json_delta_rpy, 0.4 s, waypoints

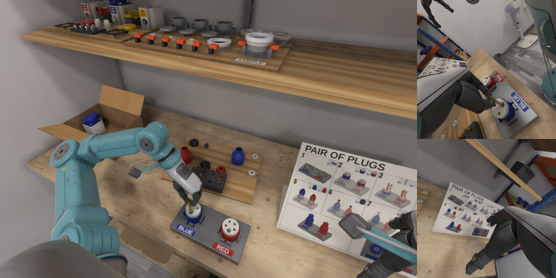R 491 -75 342, 9 11 -99, 99 6 10, 96, tips 15 -12 123, 21 106 124, 4 106 125. L 340 281 141, 1 0 -100, -48 87 -1, 0, tips 15 -37 124, 16 -57 125, 6 -45 63. Base. Camera 202 -31 668, 42 64 -65, 84 -55 0

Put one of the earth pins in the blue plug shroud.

{"right": {"position": {"x": 0.1, "y": -0.1, "z": -0.1}}, "left": {"position": {"x": 0.2, "y": -0.1, "z": -4.5}, "thumb": {"thumb_x": 2.0, "thumb_y": -11.0, "thumb_z": -3.0}, "index": {"index_x": 1.0, "index_y": 9.5, "index_z": -3.0}, "middle": {"middle_x": 0.0, "middle_y": -0.1, "middle_z": 0.0}}, "base": {"forward": 0.1, "left": -0.2, "turn_left": 0.0}}
